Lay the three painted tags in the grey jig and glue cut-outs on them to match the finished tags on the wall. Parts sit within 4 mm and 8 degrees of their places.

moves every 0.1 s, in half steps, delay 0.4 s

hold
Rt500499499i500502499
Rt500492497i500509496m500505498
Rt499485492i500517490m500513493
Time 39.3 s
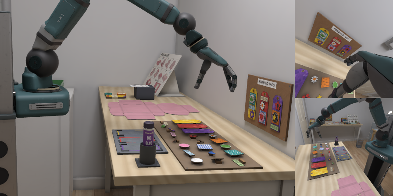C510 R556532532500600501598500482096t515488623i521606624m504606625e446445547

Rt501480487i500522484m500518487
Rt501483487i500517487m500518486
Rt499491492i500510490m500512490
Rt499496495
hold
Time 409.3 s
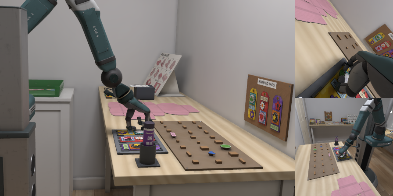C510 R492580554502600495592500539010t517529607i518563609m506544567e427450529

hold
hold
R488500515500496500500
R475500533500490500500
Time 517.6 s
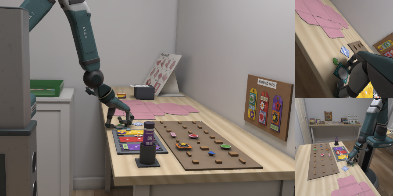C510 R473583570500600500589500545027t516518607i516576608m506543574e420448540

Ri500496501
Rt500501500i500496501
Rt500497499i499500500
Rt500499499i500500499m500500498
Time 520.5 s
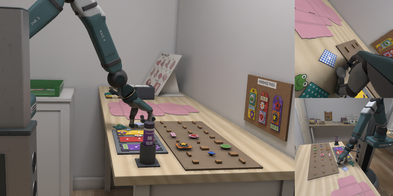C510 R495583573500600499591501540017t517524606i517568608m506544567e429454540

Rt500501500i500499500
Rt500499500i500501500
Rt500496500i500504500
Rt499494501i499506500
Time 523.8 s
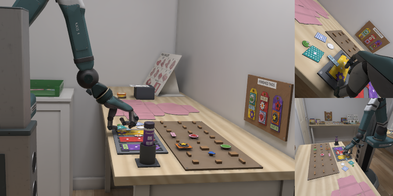C510 R478578546509600502597491523024t516520607i517574608m506544574e419444528

R502514501
R502508501
R506504500
R514500503
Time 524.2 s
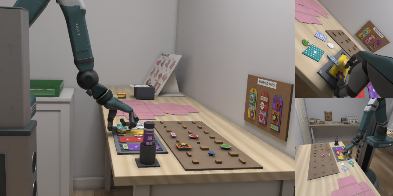C510 R478579546509600502597491523024t516520607i517574608m506544574e420445528

R518500504t501499500
R519500505
R518500504
R518500504
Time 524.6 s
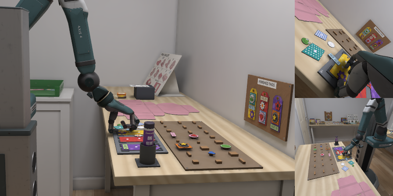C510 R479581546509600502597491523024t516520606i517574608m506544574e422446529

R519500505
R516500504
R510498502
R502492501
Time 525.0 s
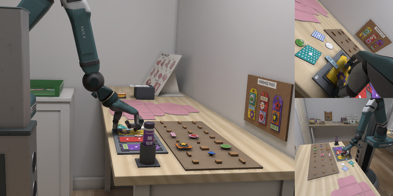C510 R483580547509600502597491523025t517519606i517574608m506544574e424447529

R498484499
R498478499
R498478499
R500480500
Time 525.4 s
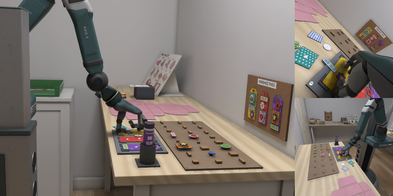C510 R486580548509600502597491523025t517519606i517574608m506544574e424448529

R500488500
hold
hold
R509498488500504504500
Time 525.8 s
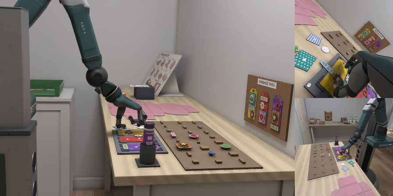C510 R486576548509600502597491523025t517519606i517574608m506544574e421445528

R518498475499508508500
R531500458498512512500
R540500445497516514500
R542502441499516515500
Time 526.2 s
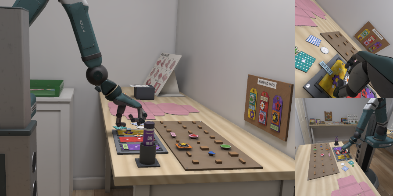C510 R486575548508600502597491523025t517519606i517574608m506544574e419444528

R538504444499514515500
R527514457498510510500
R514522473
R504516489499502502500
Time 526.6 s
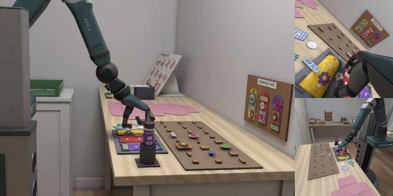C510 R493575538499600500599501513025t517519606i517574608m506544574e421445525

R501506496
hold
hold
R499506497
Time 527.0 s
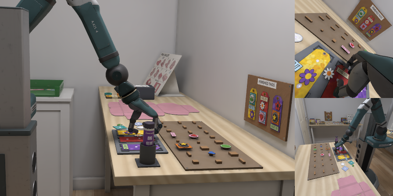C510 R497578531493600500599507507025t517519606i517574608m506544574e426448522

R499512497
R500512500
R500508500
R494504500
R486502497
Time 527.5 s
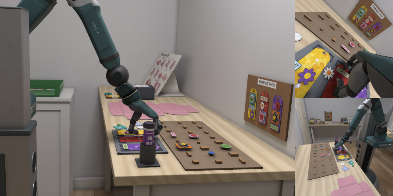C510 R497579530492600500599508507025t517519606i517574608m506544574e427449522

R482500496
R481500495500500500500
R482500497
R482500497
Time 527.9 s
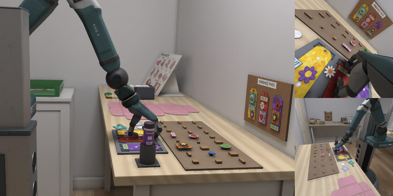C510 R497581530492600500600508507025t517519606i517574608m506544574e428450522

R482500496
R484500496
R493496497500500500500
R500492500
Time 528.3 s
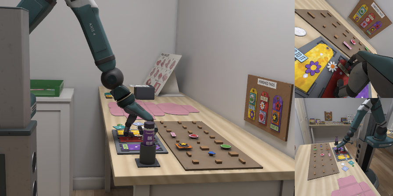C510 R493581529493600500600507506025t517519606i517574608m506544574e427448521

R502486501
R500478500
R500476500
R500480500
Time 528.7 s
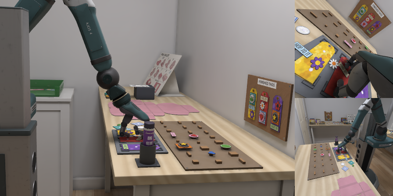C510 R490580529493600499600507506025t517519606i517574608m506544574e425447521

R500488500
hold
hold
hold
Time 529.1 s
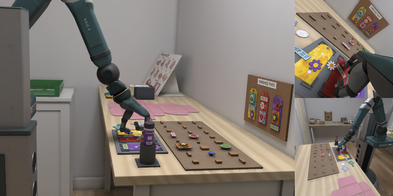C510 R490576529493600499600507506025t517519606i517574608m506544574e422445521

R501484498i500501500
R502466494500502500500
R504448484501504498500
R505436474501508496500
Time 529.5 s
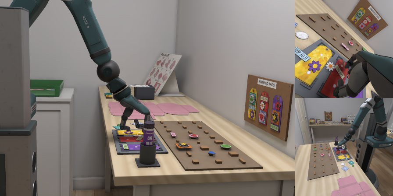C510 R490575529493600499600507506025t517519606i517574608m506544574e420444521

R507426464500510496500
R510422457500510496500
R513436447500512496500
R514456439500514496500
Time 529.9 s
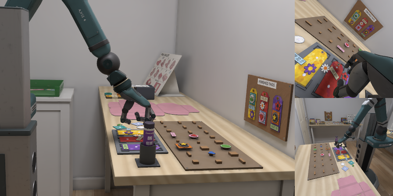C510 R491566526494600500600506504025t517519606i517575608m506544574e415441520

R512478445500512496500
R509492459500510496500
R505500476
hold
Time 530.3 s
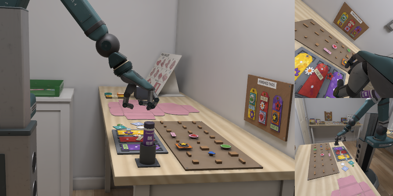C510 R493552517498600500600502495025t517519606i517575608m506544574e403437517

hold
hold
B496500500
B484500500
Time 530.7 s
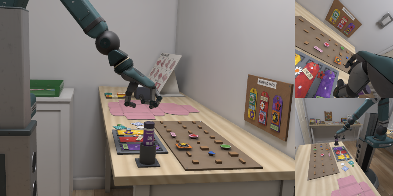C510 R495550510500600500599500489025t517519606i517575608m506544574e402436516

B469500500
B456500500
B448500500
B448500500
B454500500
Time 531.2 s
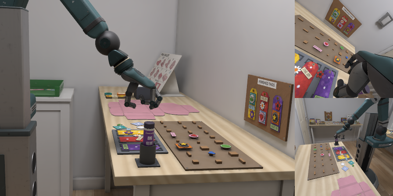C510 R495550507500600500599500489025t517519606i517575608m506544574e403436513

B465500501
B480500501
hold
hold
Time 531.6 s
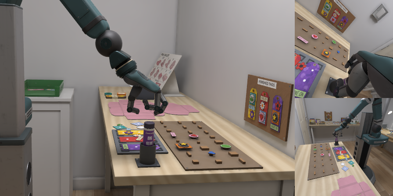C510 R499550486500600500599500489025t517519606i517575608m506544574e406436492

hold
hold
hold
hold
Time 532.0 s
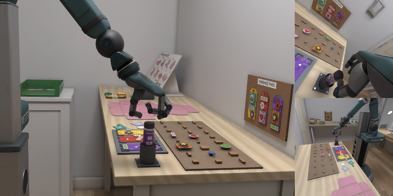C510 R500550476500600500599500489025t517519606i517575608m506544574e408436482

R503514499
R503528497
R503530497
R501522498
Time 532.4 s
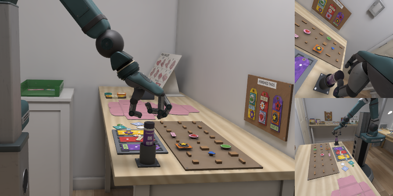C510 R500550477500600500599500489025t517519606i517575608m506544574e408436482

R498514499
R500510500
hold
hold
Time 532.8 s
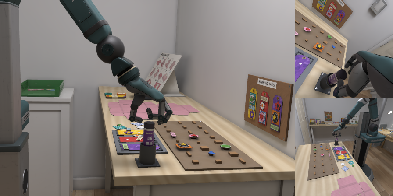C510 R501554476500600500599500489025t517519606i517575608m506544574e411438482

Rt500506500i500494500
Rt500504500i500499499
Rt500503499i501496498m500500499
Rt501507500i501495500m500500501
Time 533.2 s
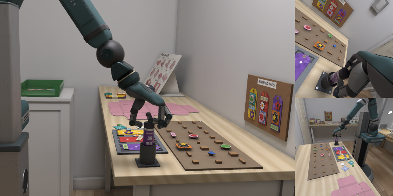C510 R501557476500600500599500489025t517519606i517575608m506544574e413438482

Ri500496501m500500501
Rt500502500i500496501
Rt499496500i500499500
Rt500499499i501496498m500500498
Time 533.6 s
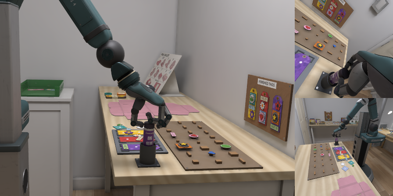C510 R501557476500600500599500489020t517523606i517572607m506544574e413438482

Rt500504498i501494497m500500497
Rt500508498i501492497m500500497
Rt501507498m500500497
Rt501508498i501492498m500500497
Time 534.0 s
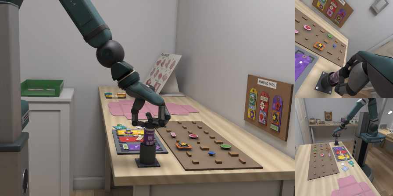C510 R501557476500600500599500489015t517525606i517568608m506544575e413438482

Rt501509497m500500497
Rm500500497
Rm500500497
R500498500
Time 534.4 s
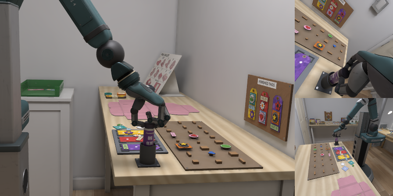C510 R501557476500600500599500489014t517526606i518566607m506544571e413438482

R500482500m500500497
R500460500
R498438499
R500426504t500507497m500501498
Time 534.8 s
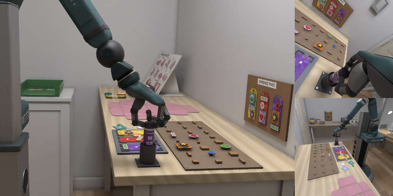C510 R501557476500600500599500489013t517526607i517566607m506544567e413438482

R502442524500494500500
R503468548500488500500
R507498573500482500500
R508522591500478500500
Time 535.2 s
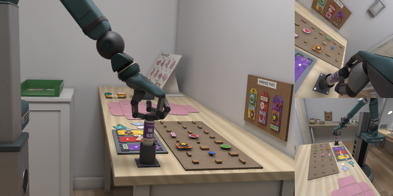C510 R501549476500600500599500489013t517527607i517566608m506544565e407436482

R508542593500480500500
R506554581502482501500
R504548563502486501500
R502534546500490500500
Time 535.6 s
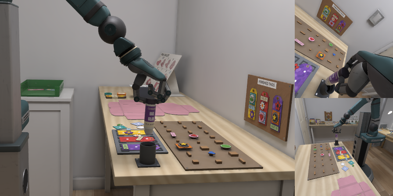C510 R502541485500600500600500498014t517527607i517566608m506545563e402435485

R499518525
R498506510
hold
hold
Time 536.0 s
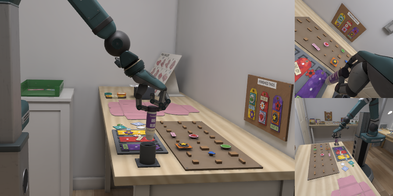C510 R503551502500600500599501511014t517527607i517566608m506545563e411437488

hold
R499500502500500500500
hold
hold
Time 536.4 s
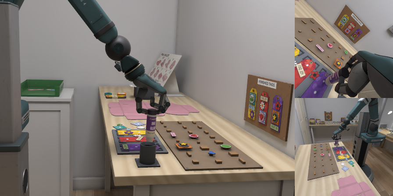C510 R503553505500600500599500513014t517527607i517566608m506545563e413438489

hold
R504510500
R507522498
R505526498
R503516499
R500498500
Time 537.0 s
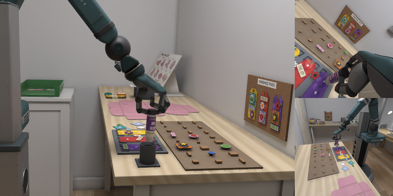C510 R503553505500600500599500513014t517527607i517566608m506545563e413438489

R497484501
R491478512501498498500
R483480528500494500500
R470488551500488500500
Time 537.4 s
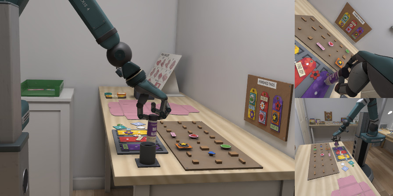C510 R504558505500600500599500513014t517527607i517566608m506545563e417440490

R457496569500482500500
R449500583500478500500
R445500590500476500500
R444500592500476500500
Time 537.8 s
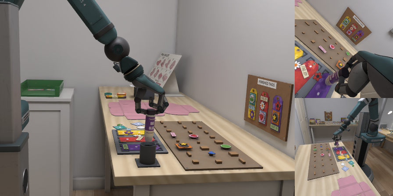C510 R501554509500600500599500517014t517527607i517566608m506545563e413438490

R443500594502474501500
R445500590502476501500
R450500582502478501500
R462510561499482502500
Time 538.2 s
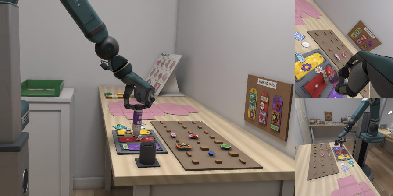C510 R490553526501600500594500533014t517527607i517566608m506545563e408437493

R476520540499490502500
R489522524502496501500
R494516511
R497498503
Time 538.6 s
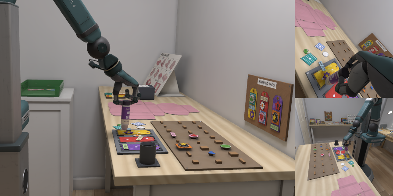C510 R480554543500600500587500549014t517527607i517566608m506545563e404436497

R500482500
R508478495500502500500
R518482486500506500500
R537490471500510500500
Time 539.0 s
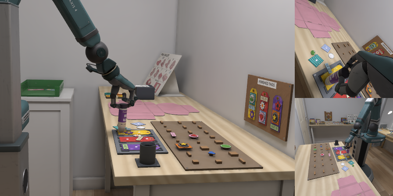C510 R478558547500600500586500552014t517527607i517566608m506545563e406437500

R552496460500514500500
R564500449500518500500
R570498445500518500500
R565498446500516500500
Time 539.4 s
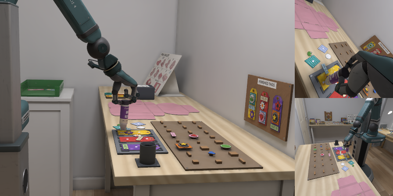C510 R480554545500600500587500549013t517527607i517566608m506545563e405436498

R557502451500514500500
R541510464500510500500
R526518478501506498500
R511522487
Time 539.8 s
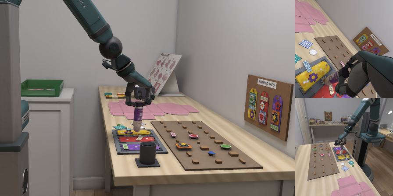C510 R494553535499600500593500537013t517527607i517566608m506545563e410438497

R502516494t499506497i502491496
R501500498
R500482500
R500474500500500500500
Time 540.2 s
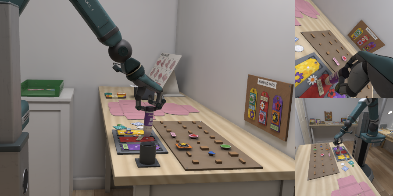C510 R502556528500600500595500531013t517527607i517566608m506545563e416440496

R498476499
R500486500
R500494500
hold
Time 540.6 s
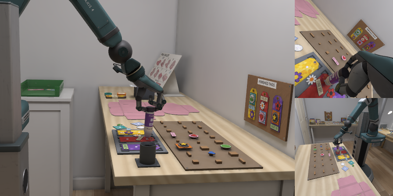C510 R502555528500600500595500531013t517527606i518566608m506545563e417440496

hold
hold
hold
R499496485500502500500
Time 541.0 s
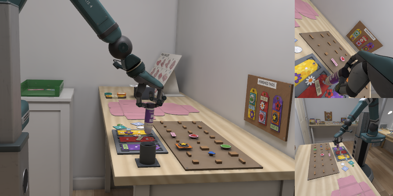C510 R502553528500600500595500531013t516527606i518566608m506545563e414439496

R500490466500506500500
R500480444500512500500
R500474427500516500500
R498472414500520500500
R499470406500522500500
R500468404500522500500
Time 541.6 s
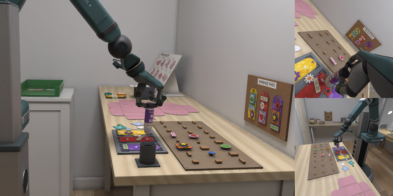C510 R502552525500600500596500529013t516527606i518566608m506545563e413439494

R500468404497522501500
R499474401497522501500
R501480402498522499500
R500492410498520499500
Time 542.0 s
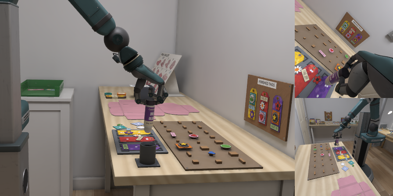C510 R502546507500600501599500515013t516527606i518566608m506545563e407436489

R499504423500518500500
R500526449499512502500t501506498
R500546472
R500554489
